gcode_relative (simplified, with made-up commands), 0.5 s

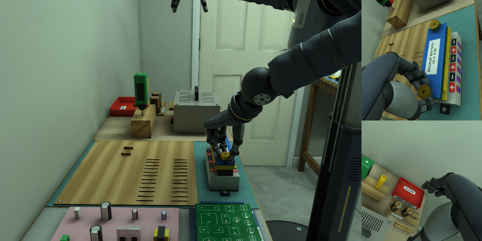R 484 -155 437, 0 0 -100, 100 0 0, 96, tips 15 -12 123, 21 106 124, 4 106 125, -13 107 122, -28 104 102. L 370 371 100, -1 0 -100, -57 82 0, 19, tips 17 -29 124, 24 -64 125, 6 -63 125, -10 -43 56, -22 -41 51. Base. Camera 443 1026 430, 6 -93 -35, -100 -6 1

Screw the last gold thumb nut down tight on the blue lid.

T2 G91 G1 X0.7 Y-0.9 Z0.1 A0.2 B-0.4 C-48.5 S4.3
T2 M100 (thumb) -1.0 -0.3 0.0
T2 M100 (middle) -0.1 1.5 -0.1
